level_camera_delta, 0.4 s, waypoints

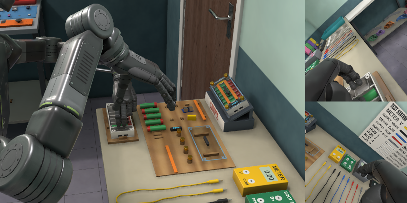R -20 498 812, 0 100 0, 98 0 19, 96, tips 15 -12 123, 21 106 124, 4 106 125, -13 107 122, -28 104 102. L -104 809 1201, 3 98 -22, -15 22 96, 21, tips 15 -29 124, 24 -65 125, 6 -65 125, -10 -40 61, -22 -40 55. Base. Camera 856, 0 52 85, 100 0 0

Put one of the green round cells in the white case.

R501500499500500500500 L503502488511500502501t500501500i500499500m500500500r500500503l501501504 B500500500
